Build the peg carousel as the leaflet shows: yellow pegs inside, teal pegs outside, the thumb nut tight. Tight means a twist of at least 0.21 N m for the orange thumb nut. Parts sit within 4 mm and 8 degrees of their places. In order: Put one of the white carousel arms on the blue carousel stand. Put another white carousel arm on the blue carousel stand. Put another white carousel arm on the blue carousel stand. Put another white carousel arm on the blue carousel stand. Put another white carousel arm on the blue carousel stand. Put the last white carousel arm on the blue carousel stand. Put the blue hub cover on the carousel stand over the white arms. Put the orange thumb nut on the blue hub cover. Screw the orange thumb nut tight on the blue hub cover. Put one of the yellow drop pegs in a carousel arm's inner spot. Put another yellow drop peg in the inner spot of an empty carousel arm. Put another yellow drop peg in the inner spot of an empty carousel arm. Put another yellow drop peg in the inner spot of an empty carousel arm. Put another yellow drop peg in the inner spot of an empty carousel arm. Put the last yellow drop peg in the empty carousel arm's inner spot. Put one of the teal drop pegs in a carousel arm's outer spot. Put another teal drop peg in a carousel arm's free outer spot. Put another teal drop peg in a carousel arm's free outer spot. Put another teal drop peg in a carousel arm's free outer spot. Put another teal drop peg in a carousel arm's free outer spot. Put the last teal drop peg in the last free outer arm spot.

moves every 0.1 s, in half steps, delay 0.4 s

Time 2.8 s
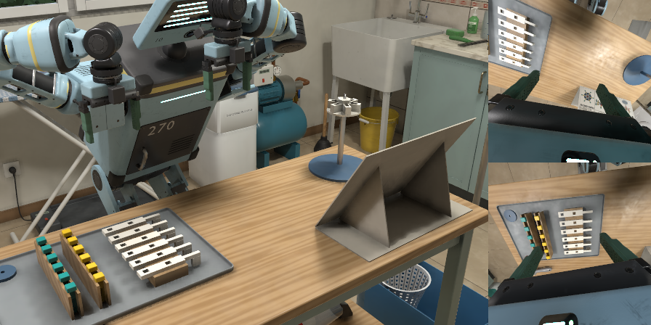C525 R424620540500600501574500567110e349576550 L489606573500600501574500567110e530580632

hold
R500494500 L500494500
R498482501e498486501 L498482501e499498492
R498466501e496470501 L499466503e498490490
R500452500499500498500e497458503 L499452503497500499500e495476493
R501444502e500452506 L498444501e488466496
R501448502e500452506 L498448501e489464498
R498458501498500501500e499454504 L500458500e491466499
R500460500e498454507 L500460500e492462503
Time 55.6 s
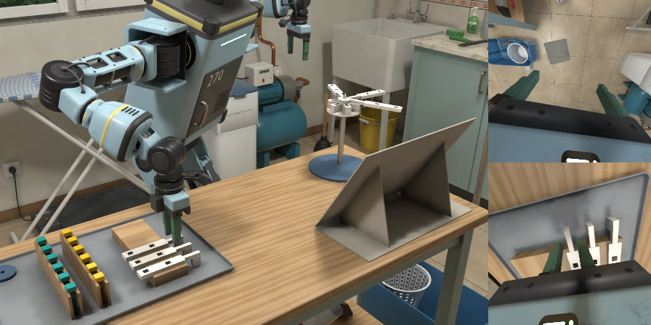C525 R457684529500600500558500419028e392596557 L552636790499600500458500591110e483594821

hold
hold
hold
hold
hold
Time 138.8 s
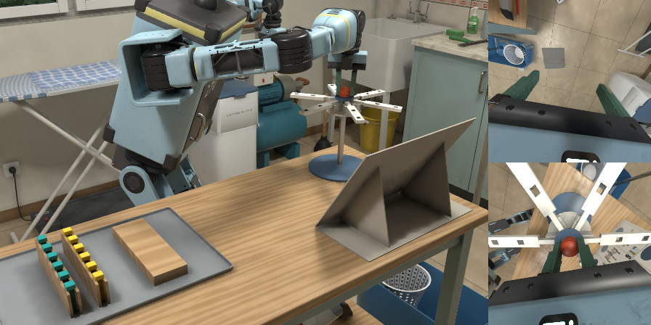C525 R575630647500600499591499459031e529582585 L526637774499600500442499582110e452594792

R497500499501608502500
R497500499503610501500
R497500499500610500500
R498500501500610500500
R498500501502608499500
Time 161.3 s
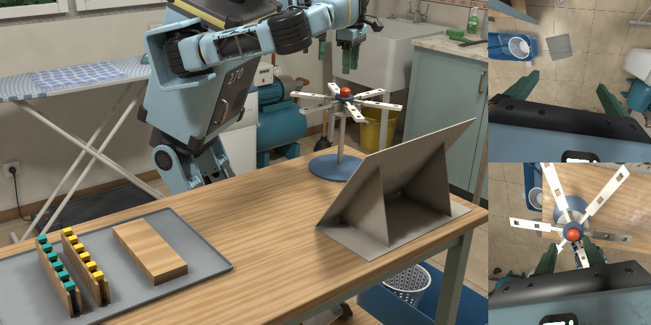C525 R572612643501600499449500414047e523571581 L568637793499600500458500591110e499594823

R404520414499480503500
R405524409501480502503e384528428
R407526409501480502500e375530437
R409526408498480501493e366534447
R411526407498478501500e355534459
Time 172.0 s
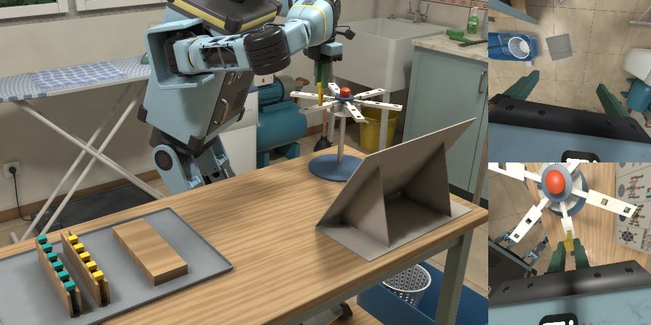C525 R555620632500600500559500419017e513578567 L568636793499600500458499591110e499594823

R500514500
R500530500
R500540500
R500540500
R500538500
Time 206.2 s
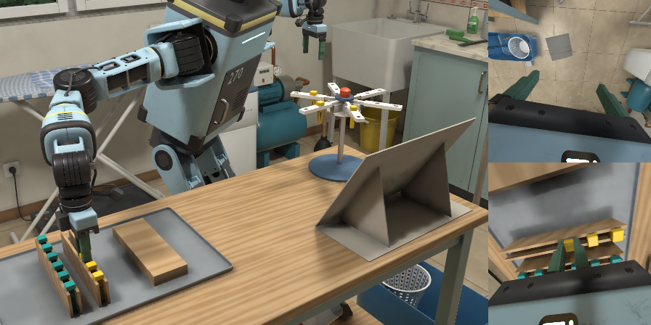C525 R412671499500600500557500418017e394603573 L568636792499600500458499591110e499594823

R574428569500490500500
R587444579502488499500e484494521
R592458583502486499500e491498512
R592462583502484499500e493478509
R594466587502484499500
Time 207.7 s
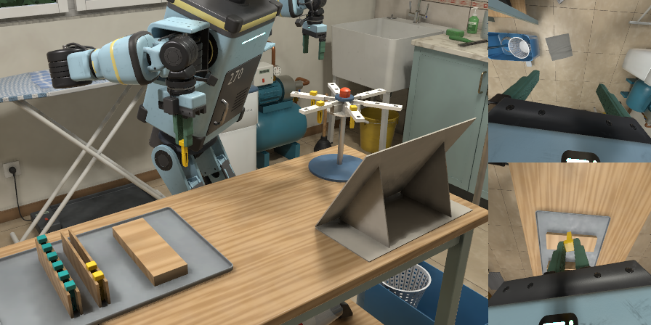C525 R471626554499600499582500443017e397587569 L568637793499600500458499591110e499594823

R594466589504478499500
R594466589502480499500e675506444
R592468588502480499500e676492468
R591470590502480499500e663464491
R588474594502480499500e646444510
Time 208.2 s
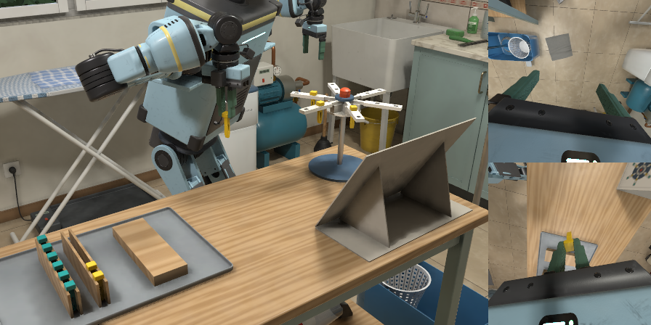C525 R496617577500600500592500460017e431590548 L568636793499600500458499591110e499594823

R586478596502480499500e630432525
R585484599502482499500e630438540
R583490599502482499500e627456549
R582496602502482499500e623472557
R580498603501482497500
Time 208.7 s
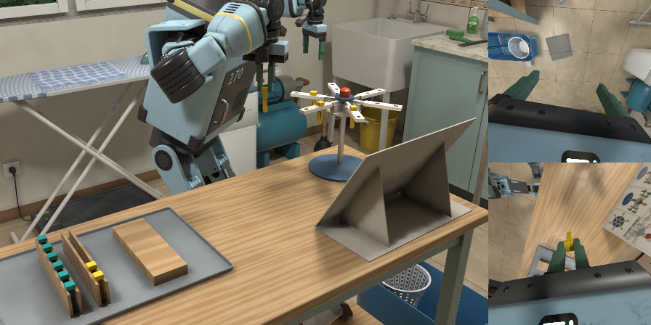C525 R520609602500600500597500477017e473580546 L568636793499600500458499591110e499594823

R578502603501482497500
R579500605501484497500
R579500605502486499500
R580502603502486499500e580488596
R580502603502486499500e568488599
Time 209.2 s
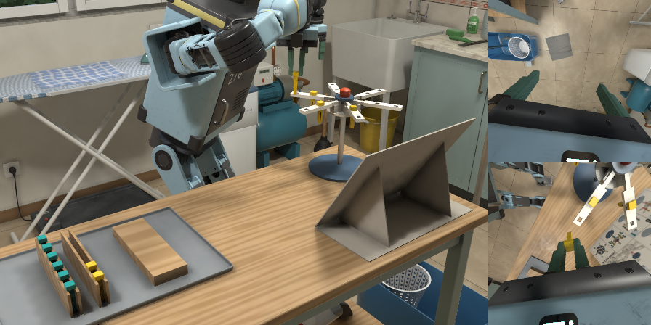C525 R541608629500600499600500493017e506571563 L568637793499600500458499591110e499594823

R580504603501486497500
R577508600501488497500
R564524581501492497500
R547536559501494497500
R528540530
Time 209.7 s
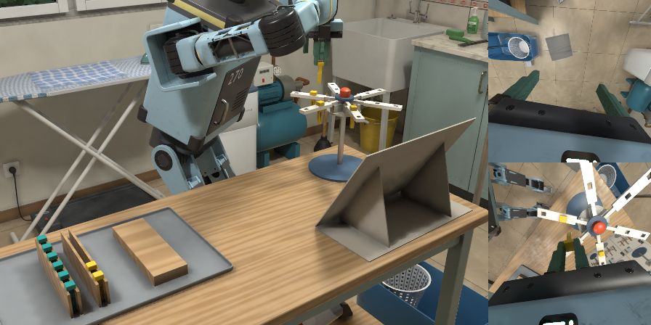C525 R562608658499600499600501506017e528568590 L568636793499600500458499591110e499594823

R512538509
R501524497
R501510497
hold
hold
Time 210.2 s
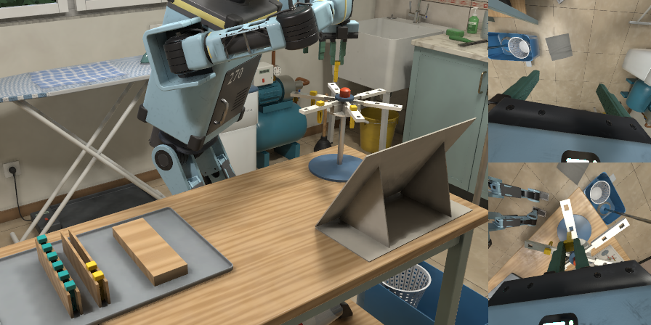C525 R572615671500600499599500511017e535573605 L568637793499600500458499591110e499594823

hold
hold
hold
R502502499
R503506501
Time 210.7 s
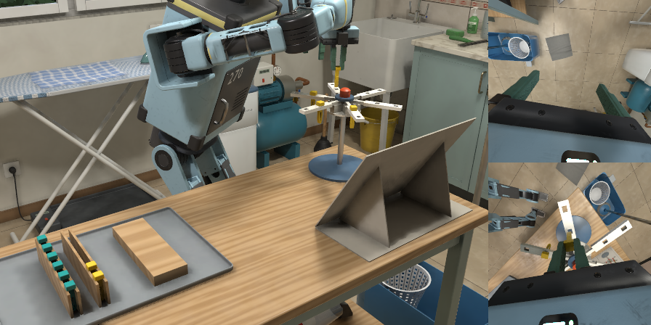C525 R573617671500600499599500511017e535573604 L568636793499600500458500591110e499594823

R503508501
R501510502
R500512500
R500512500
hold
R500502500
hold
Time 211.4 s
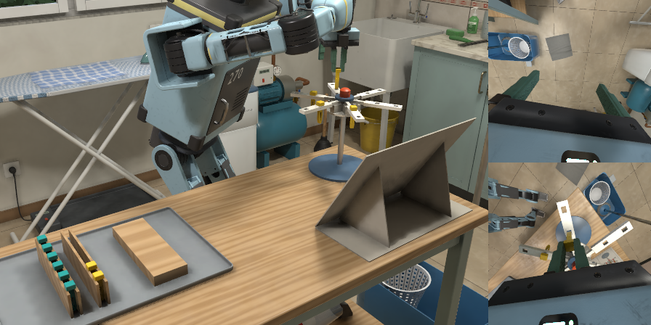C525 R573620671500600499599500511017e535575604 L568637793499600500458500591110e499594823

hold
R500514500
R500530500
R500540500
R500540500
R500538500
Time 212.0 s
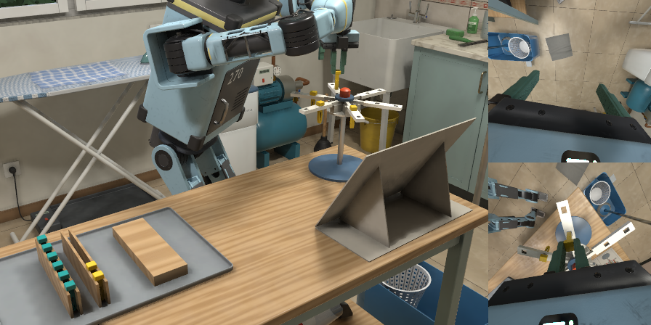C525 R573623671500600499599500511017e535576604 L568636793499600500458500591110e499594823

R500530500
R500522500
R500512500500500500515
R500504500500500500512
R500502500
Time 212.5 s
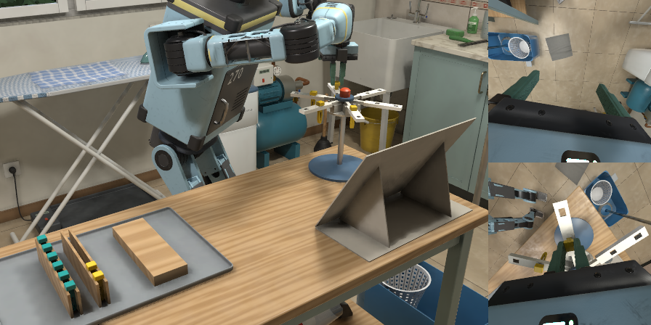C525 R573632671500600500599500511017e536581603 L568636793499600500458500591110e499594823

hold
hold
hold
R497474497
R491450486500502500500
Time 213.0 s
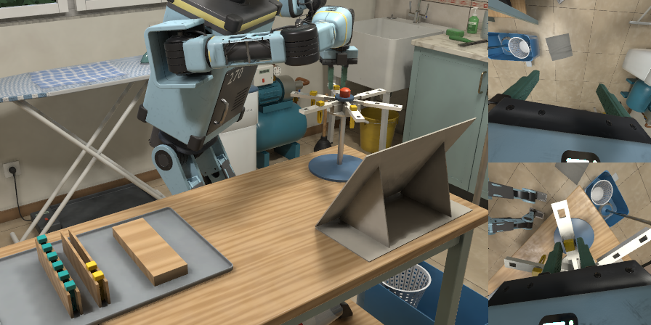C525 R573633671500600500599500511029e536582603 L568636793499600500458500591110e499594823

R469448456500504500500
R446460424501508502500
R434476403500510500500
R429488394500512500500e437492391
R426498391501514502500e426498391
R423500390501514502500
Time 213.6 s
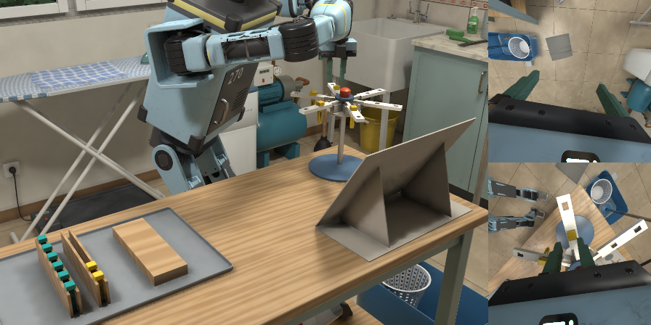C525 R567624663500600500600500508029e532577594 L568637793499600500458500591110e499594823

R425502389498514501500
R426500391498516501500
R424500392499518503500
R423502390501518502500e375512427
R421504390501518502500e364512437
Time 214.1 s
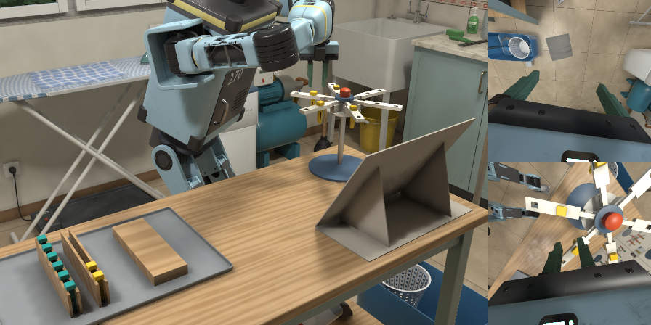C525 R549622637501600500600499497029e511577565 L568637793499600500458500591110e499594823

R420506391499518503504
R418510394498518501500
R417516396498520501500
R414520399499520503497
R413522402499520503500
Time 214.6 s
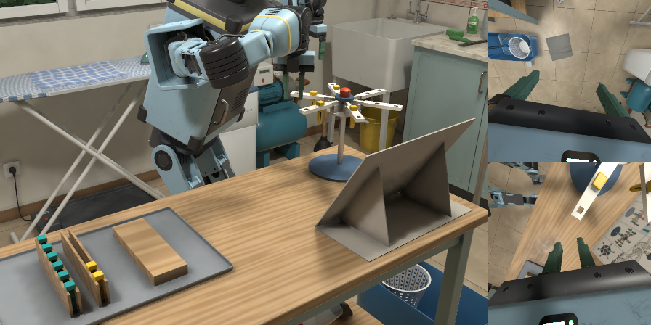C525 R529622608501600500598500481029e477582547 L568636793500600500458500591110e498594823

R410526405498520501500
R411528407498520501500
R409528408498520501500
R409528408498520501500e379522559
R409528408501520502500e393522563
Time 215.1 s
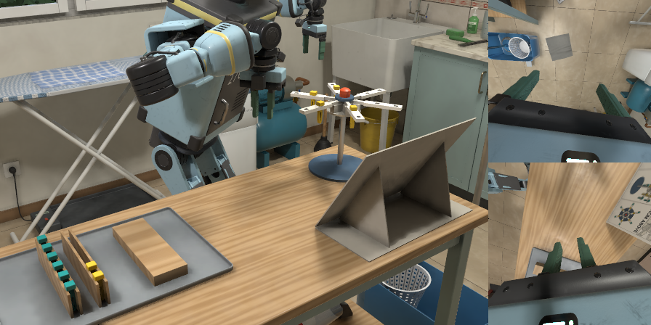C525 R504628578500600500593500462030e436590546 L568636793499600500458500591110e499594823

R409528408501520502500e410518563
R409528408498520501500e427508561
R409530408498520501504e445506552
R411528409498518501500e458506543
R411528407498518501500e468504535
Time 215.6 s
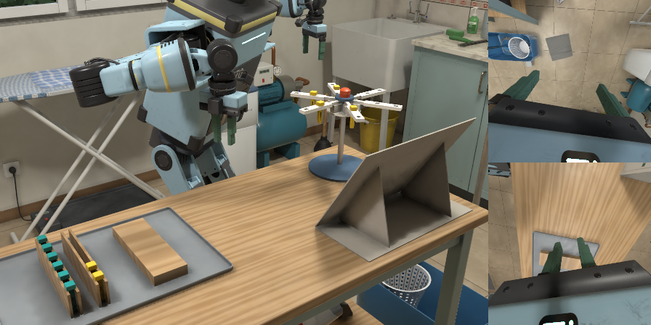C525 R482635556500600501585500447030e404595562 L568636793500600500458500591110e498594823

R411530407498518501500e476502528
R411528409498518501500e488500515
R409528408499516503500e496500506
R411528407498514501503e504502494
R413530408498514501500e512502485
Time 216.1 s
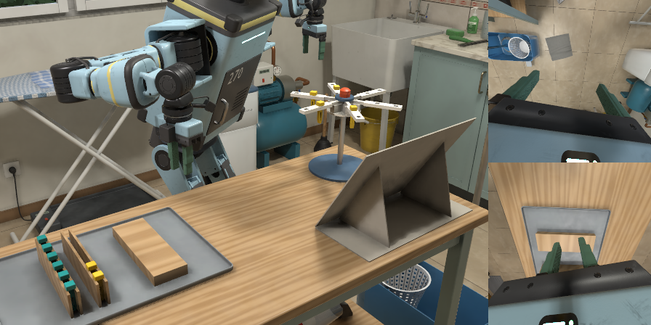C525 R458643531500600501574500433034e393597574 L568637793499600500458500591110e499594823

R413534408498514501495e518500479
R416544411498512501500e526504471
R425552417498512501500e534506464
R445566437498510501500
R465570457498506501500
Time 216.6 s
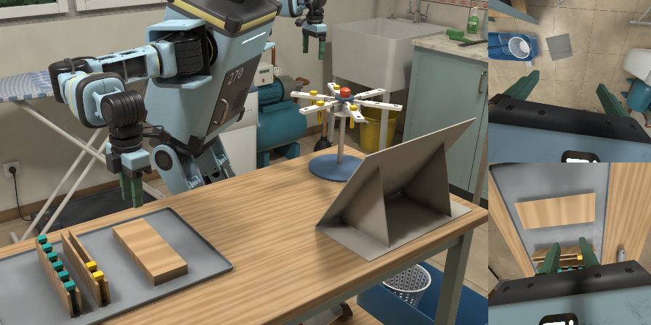C525 R431652505500600501563501422036e394597572 L568637793499600500458500591110e499594823

R485560478498504501500
R498542490
R503522497
R502508499
R502502499
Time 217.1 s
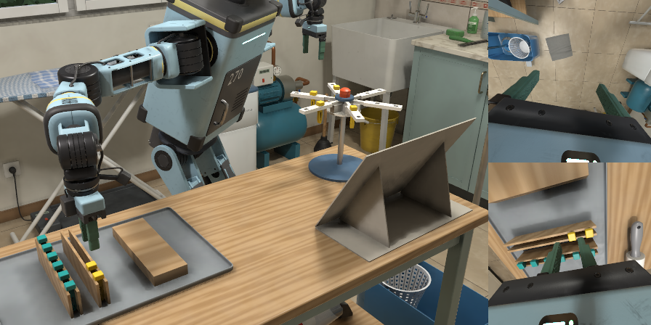C525 R418668490500600501557501418032e402599565 L568636792499600500458500591110e499594823

hold
hold
hold
hold
R500508500
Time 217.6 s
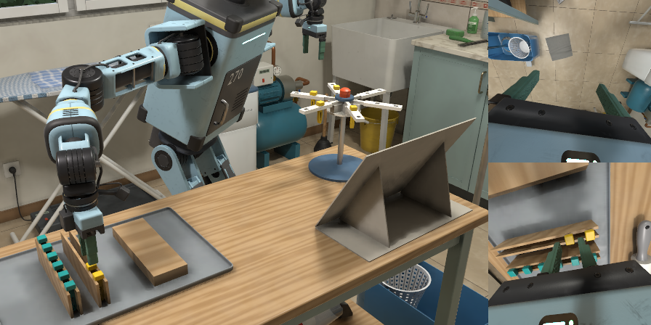C525 R418671490500600500556500417032e402599564 L568636793499600500458499591110e499594823

R500518500
R500522500
R500518500
R500516500
R500514500500502500477
R500510500e501506502
R502504499e499510503
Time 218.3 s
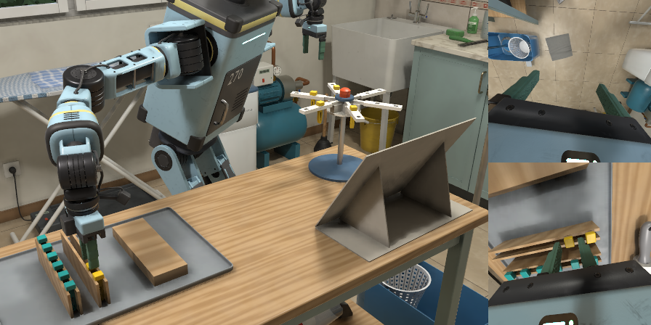C525 R418675490500600500556500417032e403600563 L568636793499600500458499591110e499594823

Re499506503
hold
hold
hold
R500476500
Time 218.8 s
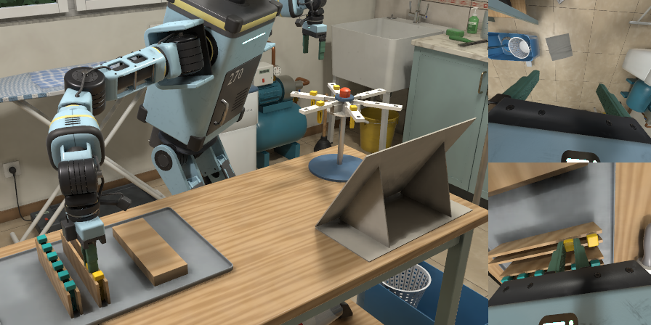C525 R418677490500600500556500417017e403601563 L568636793499600500458500591110e499594823

R500446500
R501416502
R507398508500502500500e483484513
R533398526500506500500e478488521
R559408544500508500500e477490523
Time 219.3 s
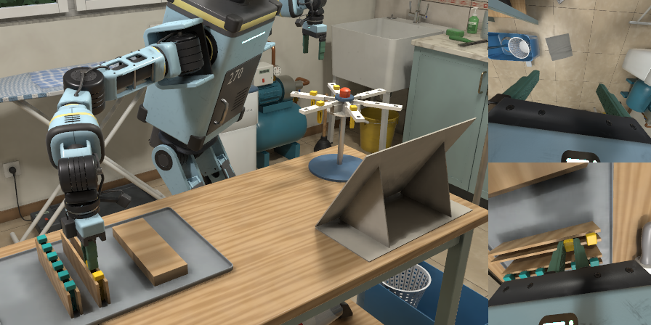C525 R418671490500600500556500417017e402600564 L568636792499600500458499591110e499594823

R578426561500510500500e481492518
R590442571502512499500e486494514
R596456576502512499500e491498510
R598464577502512499500e500500500
R599466579501514497500e506500493
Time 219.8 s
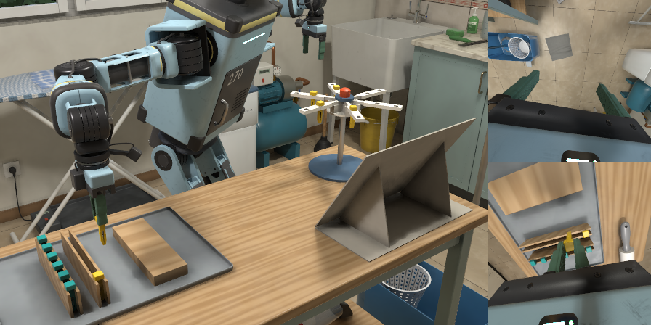C525 R429647499500600499551499414017e396596570 L568636793499600500458499591110e499594823

R599464579501516497500
R599464579502516499500e521480477
R599466579504516499500
R601466578504516499500
R599466579502518499500
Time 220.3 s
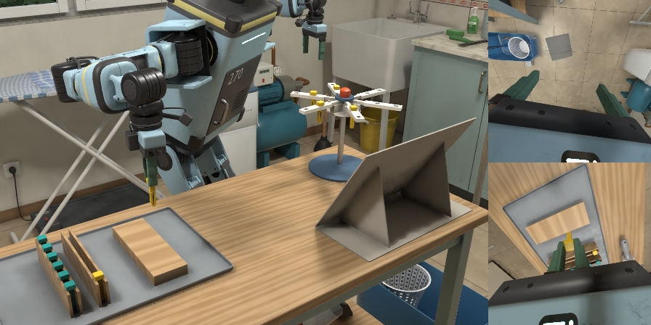C525 R454636519500600499540499408017e396595570 L568636793499600500458499591110e499594823

R599466579502518499500
R599464579501518497500
R599464579502518499500
R597466577502518499500
R597466577502518499500
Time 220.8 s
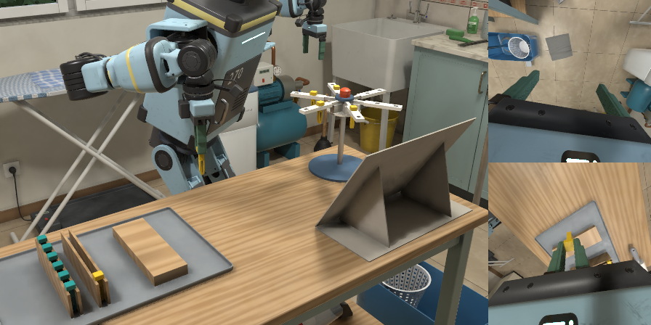C525 R483625542499600500523500403017e408592559 L568636793499600500458499591110e499594823

R597466577502518499500
R597466579502520499500e622480468
R597466579502520499500
R598468577500518500500
R599476579502518499500e623462504
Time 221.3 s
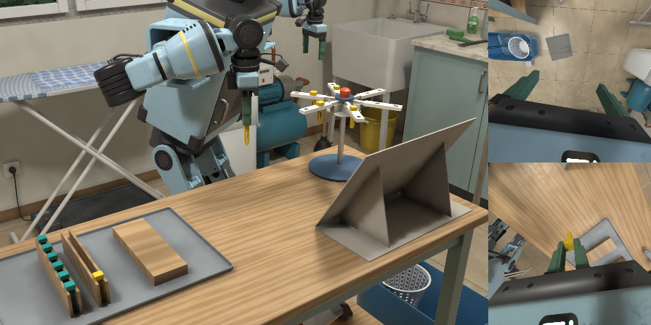C525 R509616563500600500507500400017e436590546 L568636793499600500458499591110e499594823

R600480581501518497500e612448516
R597484579499518498500e615452528
R600490581500518500500e611456536
R602494580502516499500e604454545
R599498579501516497500e600464553
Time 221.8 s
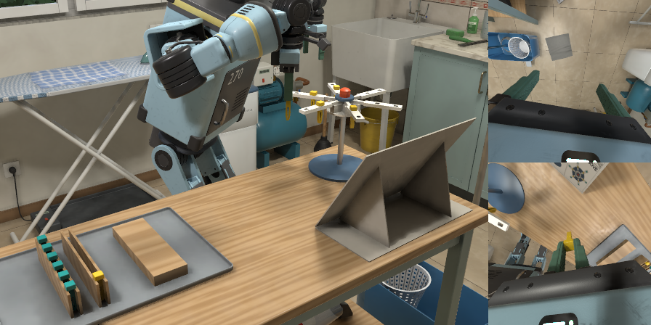C525 R535609585499600500489500401017e470580545 L568636792499600500458499591110e499594823

R599500579501516497500e600478559
R599500579501514497500e597484567
R602502580500514500500
R602500580500514500500
R599504579499512498500
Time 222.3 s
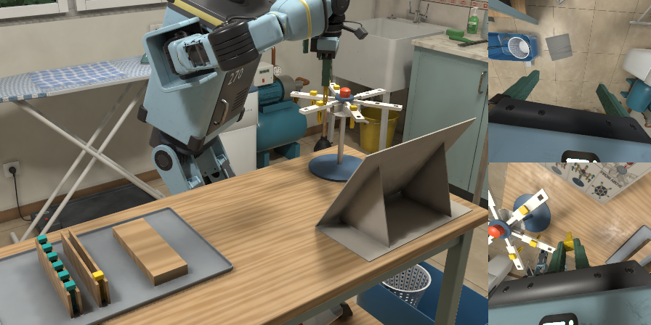C525 R562608606499600500474500403017e499570559 L568636793499600500458499591110e499594823

R598506577501510497500
R595510574501510497500
R580524560499508498500
R558536543499504498500
R533540520
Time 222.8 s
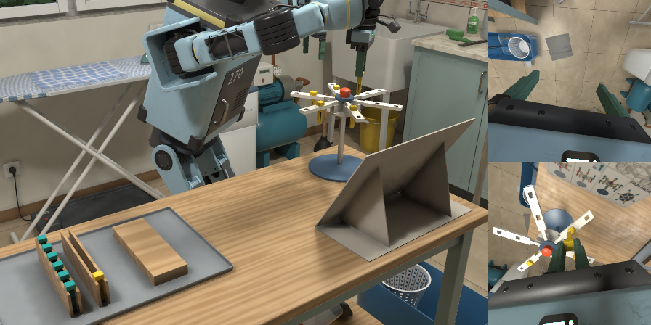C525 R586608626499600500464500407017e523568583 L568636793499600500458499591110e499594823

R511538502
R501524496
R499510498500502500500
hold
hold
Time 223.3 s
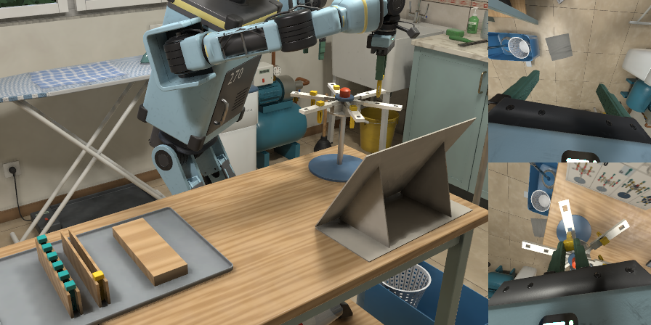C525 R599616637500600500460500408017e533572598 L568637793499600500458499591110e499594823

R499500498
hold
hold
hold
R500502500
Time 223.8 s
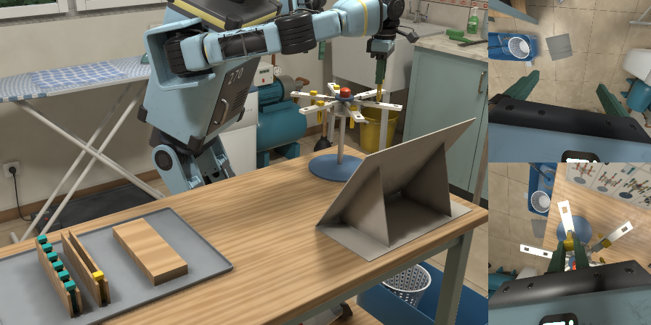C525 R599618636500600500460500409017e533573597 L568637793499600500458500591110e499594823

R497502499
R497506497
R499508498
R500512500
R501512502
hold
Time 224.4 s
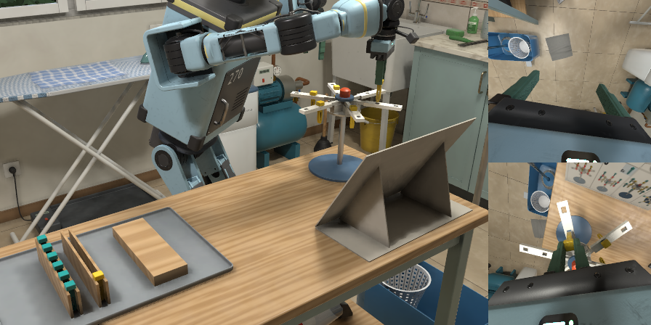C525 R598619636500600500460500408017e532573597 L568636793499600500458500591110e499594823

hold
hold
R501504502
R501500504
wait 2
R500502500
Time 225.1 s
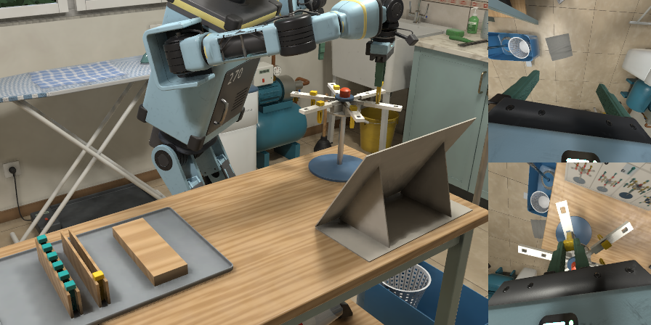C525 R598619636500600499460500408017e532574597 L568637793499600500458499591110e499594823

hold
R503502501
R503502501
R500504500
R499504498
R499504498
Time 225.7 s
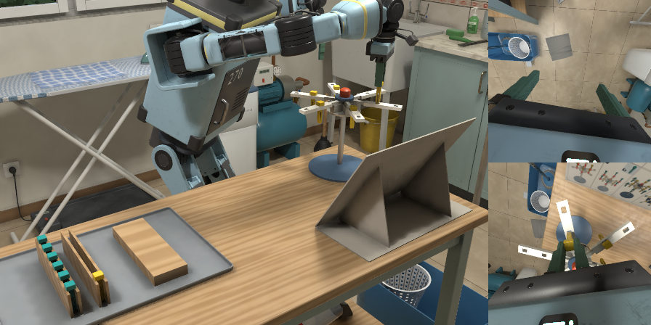C525 R599620636500600500460500409017e533574597 L568636793499600500458500591110e499594823

hold
hold
hold
R500514500
R500528500
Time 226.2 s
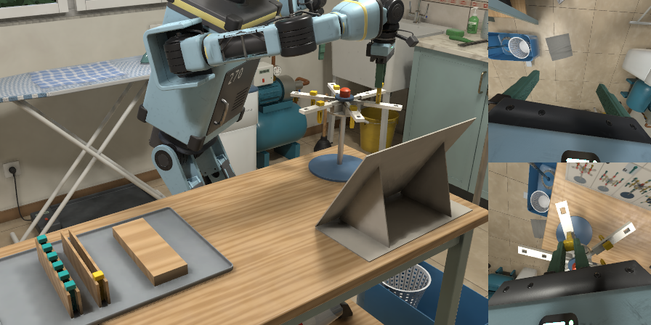C525 R599621636500600500460500408017e533575597 L568636793499600500458500591110e499594823

R500538500
R500540500499500498500
R500538500
R500532500
R500520500
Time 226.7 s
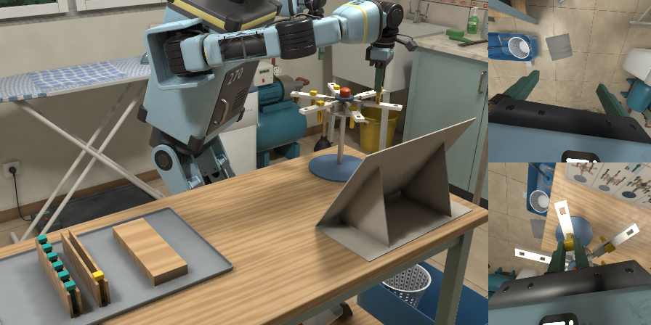C525 R598627636500600500460500408017e533577596 L568636793499600500458500591110e499594823

R500512500500500500515
R500506500500500500512
hold
hold
hold
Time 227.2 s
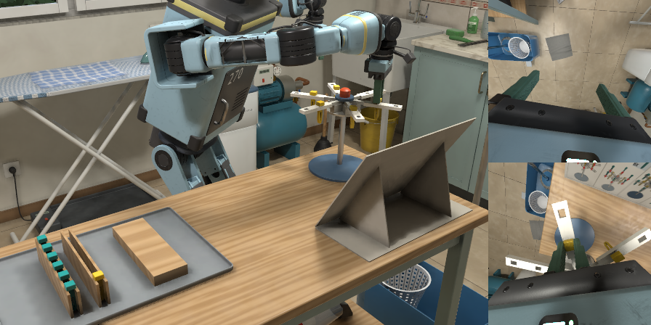C525 R598633636500600499460500408018e533581595 L568636793499600500458500591110e499594823

hold
R497476497500498500500
R488452490
R462448465500496500500
R434460441500492500500
R414476423500490500500e434480401
R408488417500490500500
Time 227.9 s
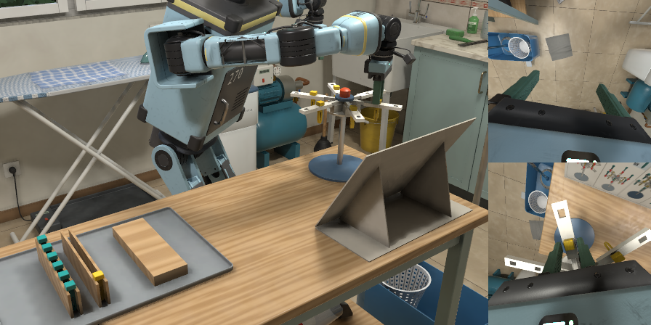C525 R597628636500600499461500408029e532578594 L568637793499600500458500591110e499594823

R404496414501488502500
R403498414501486502500
R401500415499486503500
R401502415499486503500
R403502414501484502500
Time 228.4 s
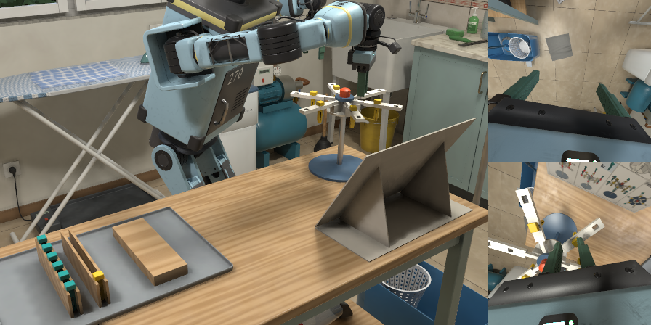C525 R578622618501600499468500405029e514574569 L568637792499600500458500591110e499594823

R403502414501484502500e384510445
R403504414500484500500
R403506414498482501504
R403512414499482503500
R405514416499482503500
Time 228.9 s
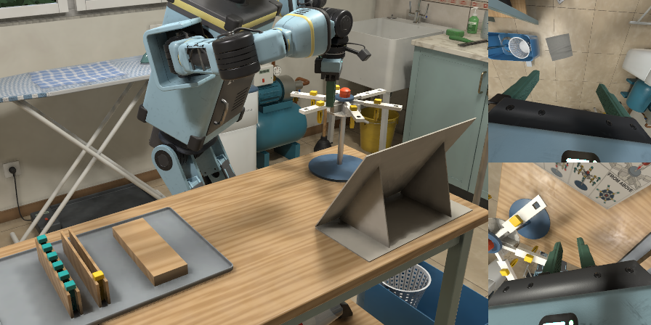C525 R550622593501600500482500402029e486578550 L568637793499600500458500591110e499594823

R405518416499482503497
R405522416498482501500
R405526416500482500500
R403528416501480502500
R405530416499480503500
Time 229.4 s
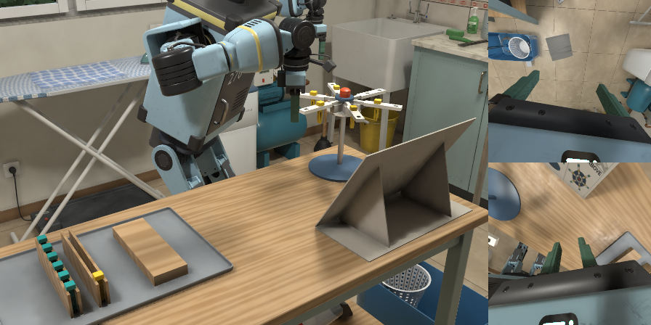C525 R527624572500600500497500400033e453585544 L568637793499600500458500591110e499594823

R406530417498482501500
R406528417498482501504e412524539
R406528417498482501500e425526538
R406528417498482501500
R406528417500482500497
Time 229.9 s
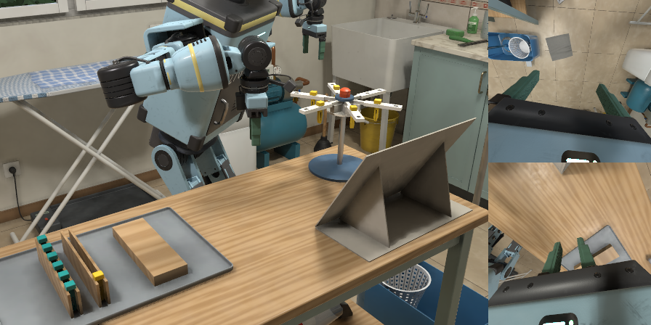C525 R499633548500600500517500401030e422593551 L568637793499600500458500591110e499594823

R406532417501482502500
R406528417499482503500e465512528
R406528417498482501500e474514522
R406528417498484501500e482504515
R408528419498484501500e490498508
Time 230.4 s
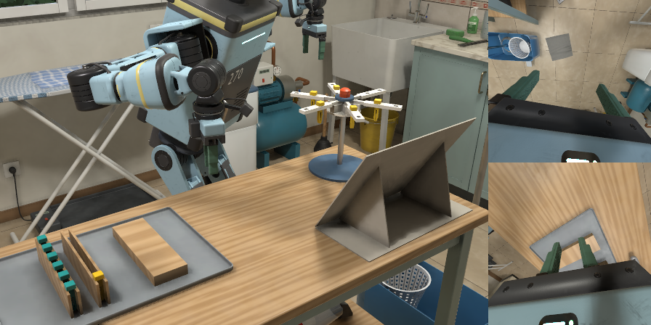C525 R473641525501600501533501405031e406597561 L568637793499600500458500591110e499594823

R408530419498484501500
R408532419498486501500e508502493
R408534419498488501500e516500486
R413544421498488501500e529500474
R422554426498488501504
